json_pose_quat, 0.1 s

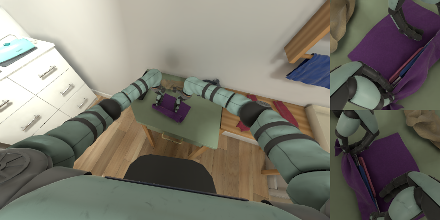R 474 -3 811, -67 22 -71, 74 14 -66, 29, tips 13 18 104, 18 60 105, 4 60 105. L 506 119 801, -61 20 -77, -67 39 63, 0, tips 13 -35 103, 18 -46 104, 3 -46 103. Base. Camera 107 10 1401, 52 8 -85, 13 -99 -1
{"right": {"position": [0.474, -0.003, 0.811], "rotation": [0.347, -0.634, -0.672, 0.162], "gripper": 0.029, "thumb": [0.013, 0.018, 0.104], "index": [0.018, 0.060, 0.105], "middle": [0.004, 0.060, 0.105]}, "left": {"position": [0.506, 0.119, 0.801], "rotation": [0.222, 0.489, -0.802, -0.260], "gripper": 0.000, "thumb": [0.013, -0.035, 0.103], "index": [0.018, -0.046, 0.104], "middle": [0.003, -0.046, 0.103]}, "base": [0.000, 0.000, 0.000]}

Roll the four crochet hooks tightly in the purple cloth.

{"right": {"position": [0.482, -0.007, 0.813], "gripper": 0.030}, "left": {"thumb": [0.014, -0.043, 0.100], "index": [0.017, -0.040, 0.102], "middle": [0.003, -0.045, 0.103]}}
